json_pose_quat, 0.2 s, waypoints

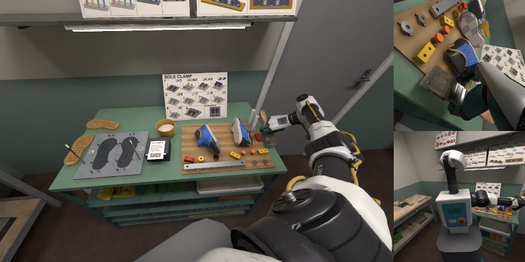R 359 -687 80, 38 -19 -91, 45 89 0, 45, tips 16 16 124, 24 76 125, 7 76 126, -10 43 56, -22 41 51. Base. Head -30 45. Camera 64 -48 670, 61 -35 -71, -50 -87 0
{"arm": {"position": [0.359, -0.687, 0.080], "rotation": [0.212, 0.224, 0.950, -0.051], "gripper": 0.045, "thumb": [0.016, 0.016, 0.124], "index": [0.024, 0.076, 0.125], "middle": [0.007, 0.076, 0.126], "ring": [-0.010, 0.043, 0.056], "little": [-0.022, 0.041, 0.051]}, "base": [0.000, 0.000, 0.000], "head": [-0.524, 0.785]}

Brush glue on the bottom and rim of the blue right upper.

{"arm": {"position": [0.358, -0.686, 0.085], "rotation": [0.218, 0.221, 0.950, -0.042], "gripper": 0.030, "thumb": [0.019, 0.047, 0.116], "index": [0.022, 0.060, 0.121], "middle": [0.006, 0.060, 0.121]}, "head": [-0.522, 0.784]}
